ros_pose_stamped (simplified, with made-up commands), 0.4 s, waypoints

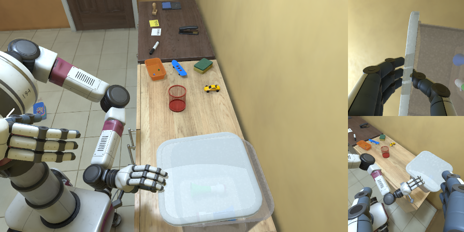R 398 -110 516, 47 64 -61, 87 -47 17, 126, tips 0 -75 145, 23 74 147, 0 74 147, -23 74 147. L 598 -34 221, 96 -3 27, 27 1 -96, 4, tips 0 11 145, 23 -11 147, 0 -10 147, -23 -10 148. Camera 711 -366 903, -14 66 -74, 98 20 -1
right_pose: {position: {x: 0.3983, y: -0.1097, z: 0.5155}, orientation: {x: -0.749, y: -0.492, z: -0.415, w: 0.156}}
right_gripper: {position: 0.1261}
right_thumb: {thumb_x: 0.0000, thumb_y: -0.0753, thumb_z: 0.1451}
right_index: {index_x: 0.0230, index_y: 0.0736, index_z: 0.1467}
right_middle: {middle_x: 0.0000, middle_y: 0.0736, middle_z: 0.1467}
right_ring: {ring_x: -0.0230, ring_y: 0.0736, ring_z: 0.1467}
left_pose: {position: {x: 0.5984, y: -0.0342, z: 0.2213}, orientation: {x: -0.417, y: 0.440, z: -0.567, w: 0.558}}
left_gripper: {position: 0.0037}
left_thumb: {thumb_x: 0.0000, thumb_y: 0.0110, thumb_z: 0.1448}
left_index: {index_x: 0.0230, index_y: -0.0107, index_z: 0.1472}
left_middle: {middle_x: 0.0000, middle_y: -0.0104, middle_z: 0.1469}
left_ring: {ring_x: -0.0230, ring_y: -0.0098, ring_z: 0.1476}

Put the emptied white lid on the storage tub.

right_pose: {position: {x: 0.3985, y: -0.1097, z: 0.5155}, orientation: {x: -0.749, y: -0.492, z: -0.415, w: 0.156}}
left_pose: {position: {x: 0.5970, y: -0.0345, z: 0.2176}, orientation: {x: -0.424, y: 0.444, z: -0.563, w: 0.552}}
left_gripper: {position: 0.0324}
left_thumb: {thumb_x: 0.0000, thumb_y: 0.0244, thumb_z: 0.1447}
left_index: {index_x: 0.0230, index_y: -0.0267, index_z: 0.1460}
left_middle: {middle_x: 0.0000, middle_y: -0.0270, middle_z: 0.1463}
left_ring: {ring_x: -0.0230, ring_y: -0.0266, ring_z: 0.1460}
